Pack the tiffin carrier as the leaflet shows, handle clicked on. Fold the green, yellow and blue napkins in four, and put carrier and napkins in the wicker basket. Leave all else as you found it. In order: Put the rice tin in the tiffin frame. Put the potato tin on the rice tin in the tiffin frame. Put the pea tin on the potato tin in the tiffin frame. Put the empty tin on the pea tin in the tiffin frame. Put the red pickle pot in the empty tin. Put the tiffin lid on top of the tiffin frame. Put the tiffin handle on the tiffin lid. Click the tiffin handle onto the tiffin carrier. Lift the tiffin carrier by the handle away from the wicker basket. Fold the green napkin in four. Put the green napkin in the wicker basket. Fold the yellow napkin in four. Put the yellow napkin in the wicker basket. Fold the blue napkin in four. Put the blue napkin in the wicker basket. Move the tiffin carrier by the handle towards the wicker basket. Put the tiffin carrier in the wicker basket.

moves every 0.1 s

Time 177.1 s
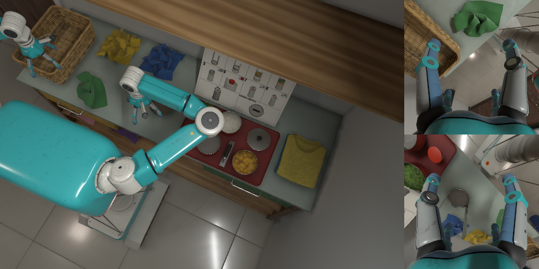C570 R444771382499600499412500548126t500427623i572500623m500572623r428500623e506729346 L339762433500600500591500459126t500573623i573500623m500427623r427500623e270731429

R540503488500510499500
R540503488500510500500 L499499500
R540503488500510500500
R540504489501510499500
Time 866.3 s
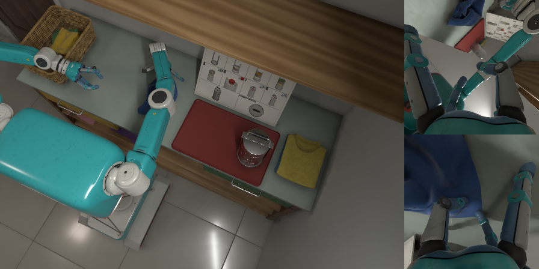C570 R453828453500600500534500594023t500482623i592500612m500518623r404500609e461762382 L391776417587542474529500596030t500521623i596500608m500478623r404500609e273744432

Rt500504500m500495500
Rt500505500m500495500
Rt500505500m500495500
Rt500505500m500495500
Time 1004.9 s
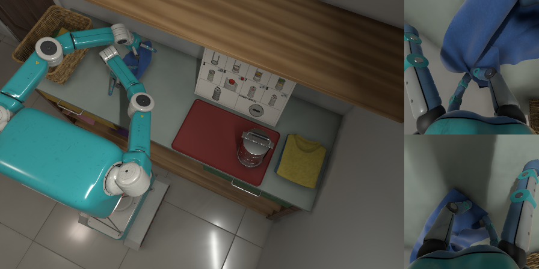C570 R403827445503600498422504562035t500491624i595500609m500540623r405500609e438772383 L422813490518590540462544419000t500506622i596500608m500492622r404500609e350749434

R501502500
R500502499
R500502499
R500502499
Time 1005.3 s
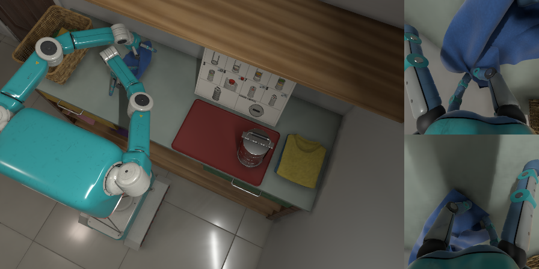C570 R403828445503600498422504562035t500491624i595500609m500540623r405500609e438771384 L422813490518590541462544419000t500506622i596500608m500492622r404500609e350749434

R500502499
R500502499
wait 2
Rm500491501
hold
R501502498
Rm500490501
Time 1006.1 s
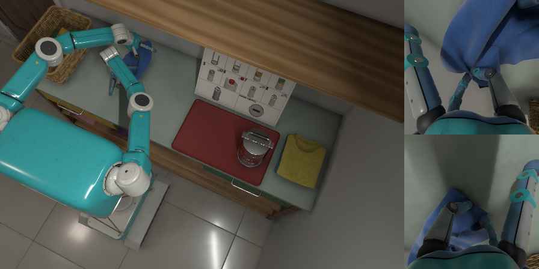C570 R403828445503600498422503562030t500491624i595500609m500536623r405500609e438771384 L422813490518590540462544419000t500506622i596500608m500492622r404500609e350749434

Rm500490500
Rm500490500
Rm500491499
hold
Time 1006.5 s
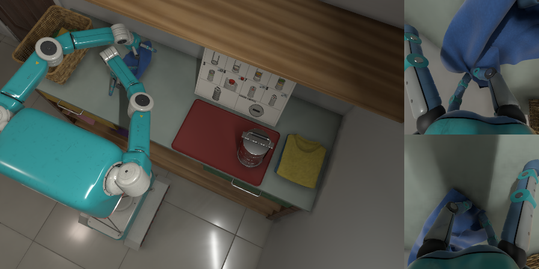C570 R403828445503600498422503562023t500491624i595500609m500528623r405500609e438771383 L422813490518590540462544419000t500506622i596500608m500492622r404500609e350749434

hold
Rm500497500
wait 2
Rm500493501
hold
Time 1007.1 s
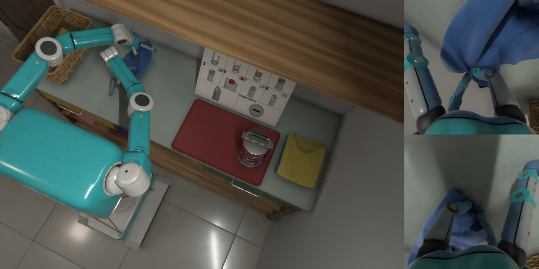C570 R403828445503600498422504562018t500492623i595500609m500524623r405500609e438771383 L422813490518590540462544419000t500506622i596500608m500492622r404500609e350749434

Rm500493501
Rm500493501
Rm500493501
Rm500493500
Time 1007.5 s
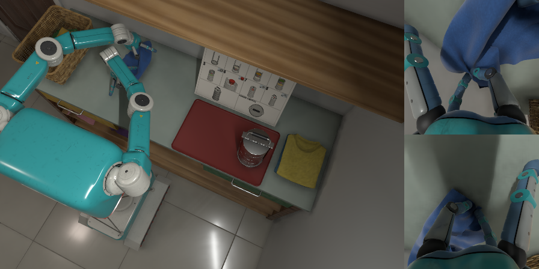C570 R403828445503600498422504562010t500492623i595500609m500516624r405500609e438771383 L422813490518590541462544419000t500506622i596500608m500492622r404500609e350749434

Rm500493500
Rm500493500
Rm500495500
hold
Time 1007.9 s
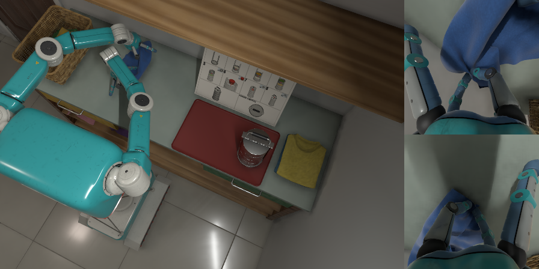C570 R403828445503600498422504562004t500491624i595500609m500509624r405500609e438771384 L422813490518590540462544419000t500506622i596500608m500492622r404500609e350749434

hold
hold
Rt500506497m500494496
hold
Rt500506497
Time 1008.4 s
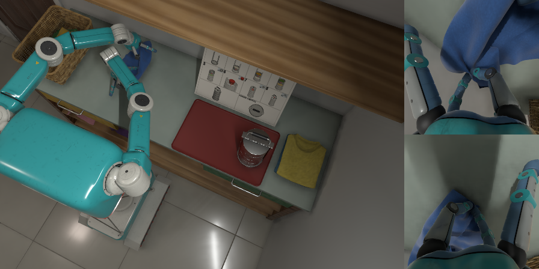C570 R404828445503600497422504562000t500494622i595500609m500507622r405500609e438771383 L422813490518590541462544419000t500506622i596500608m500492622r404500609e350749434

hold
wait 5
R499499500501500501500
R500497499
R500494499502500502500
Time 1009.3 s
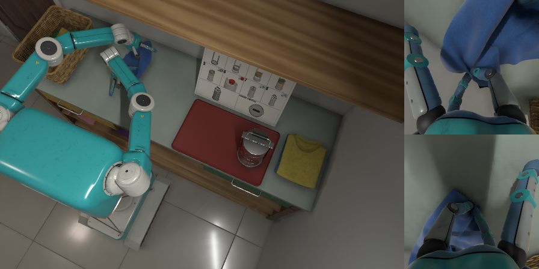C570 R404828445502600498422503562000t500494622i595500609m500507622r405500609e439772383 L422813490518590540462544419000t500506622i596500608m500492622r404500609e350749434

R500492499502500502500e512498499
R501490499502500503500
R501490499502500503500
R500491500502500503500
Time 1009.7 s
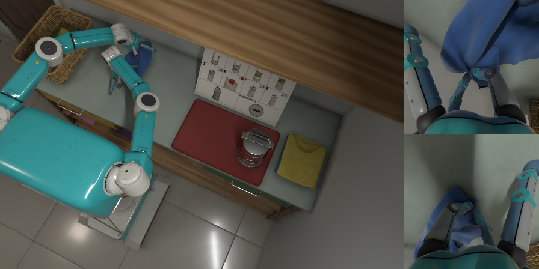C570 R404824445498600502422498562000t500494622i595500609m500507622r405500609e444771383 L422813490518590540462544419000t500506622i596500608m500492622r404500609e350749434

R499491500503500503500
R499491501503500504500
R499493501502500504500
R498494501502500503500
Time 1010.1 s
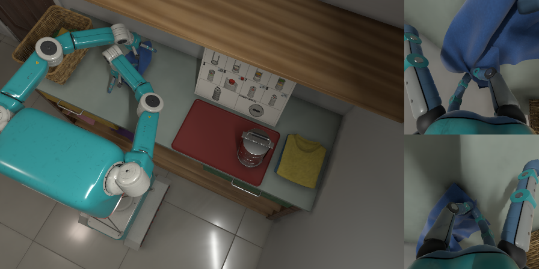C570 R403821446493600505422491562000t500494622i595500609m500507622r405500609e448772383 L422813490518590540462544419000t500506622i596500608m500492622r404500609e350749434

R497493501503500503500
R498493502503500503500
R498493502503500504500
R498493501503500504500
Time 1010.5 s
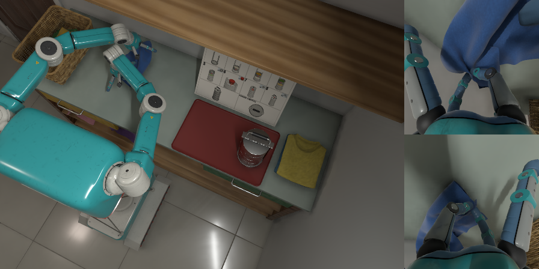C570 R402819447488599510423484562000t500494622i595500609m500507622r405500609e450772383 L422813490518590540462544419000t500506622i596500608m500492622r404500609e350749434

R498493501502500503500
R498493502502500503500
R497493502503500503500
R498494501503500503500
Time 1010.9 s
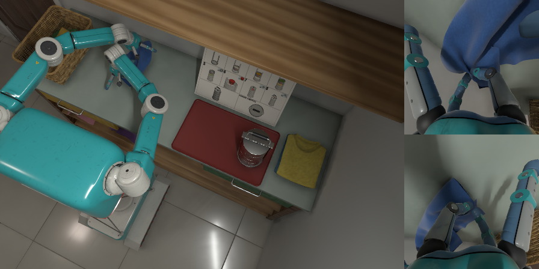C570 R401816448483598514424479561000t500494622i595500609m500507622r405500609e452772382 L422813490518590540462544419000t500506622i596500608m500492622r404500609e350749434

R499495500502500502500
R499496500501500502500
R499497500
hold
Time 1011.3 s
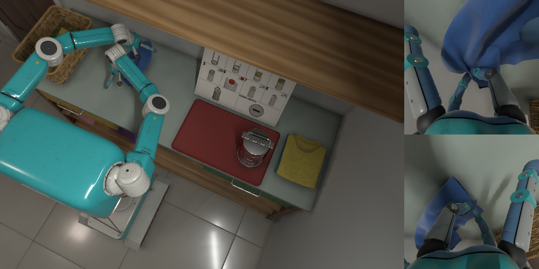C570 R401815448481597515424476561000t500494622i595500609m500507622r405500609e453773382 L422813490518590540462544419000t500506622i596500608m500492622r404500609e350749434

hold
R499498499501500500500
hold
R500499499
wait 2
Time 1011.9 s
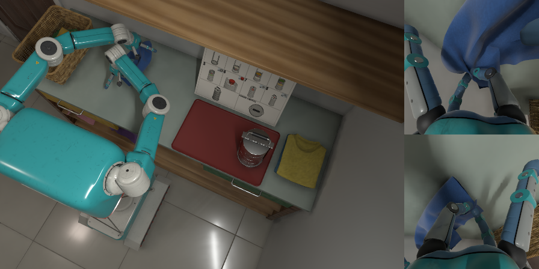C570 R401815448481597516424475560000t500494622i595500609m500507622r405500609e453773382 L422813490518590540462544419000t500506622i596500608m500492622r404500609e350749434

R499499500
R498500501500501501500
R497500502501502502500
R497501503502502502500
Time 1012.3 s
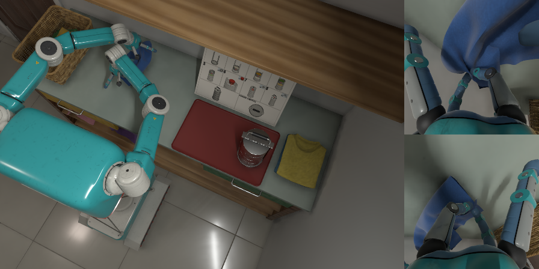C570 R400816449480596517426474562000t500494622i595500609m500507622r405500609e453773382 L422813490518590540462544419000t500506622i596500608m500492622r404500609e350749434

R496501504502502502500
R496501504502502502500
R496501505502503502500
R496501505502503502500
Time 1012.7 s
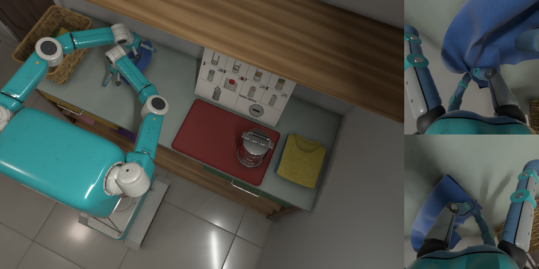C570 R399817452477595520429470564000t500494622i595500609m500507622r405500609e452774382 L422813490518590540462544419000t500506622i596500608m500492622r404500609e350749434

R495501504502502502500
R495501504502502502500
R496502504502503502500
R497503504502503502500
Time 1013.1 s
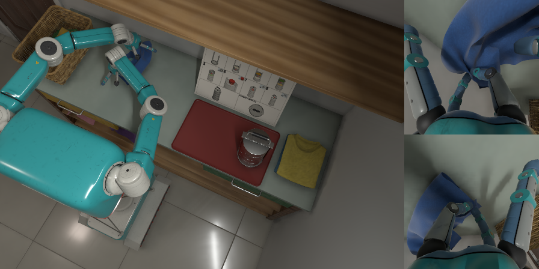C570 R397819454475594524433466565000t500494622i595500609m500507622r405500609e450775382 L422813490518590540462544419000t500506622i596500608m500492622r404500609e350749434

R496504504502503502500
R496504504502503502500
R496504504502503502500
R496504504502503502500
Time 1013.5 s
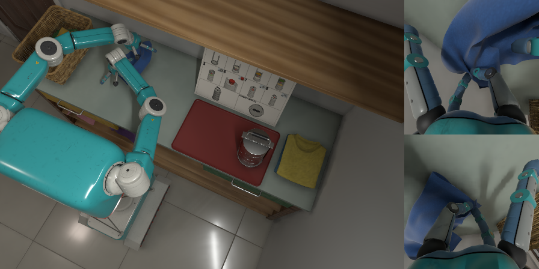C570 R395821456474593527437462568000t500494622i595500609m500507622r405500609e449777381 L422813490518590540462544419000t500506622i596500608m500492622r404500609e350749434

R497503503502503501500
R498502502502502501500
R498501502501501501500
R498501501501501501500
